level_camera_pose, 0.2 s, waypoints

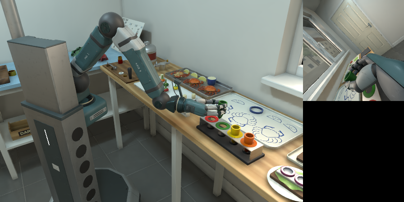R 251 462 826, 97 5 25, 25 3 -97, 28, tips 15 25 125, 24 68 126, 6 69 125. Base. Camera 605, -2 46 89, 100 4 0
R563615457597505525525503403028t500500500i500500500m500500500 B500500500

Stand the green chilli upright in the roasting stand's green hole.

R565619453597501524523503403013t501507499i499495499m500499500
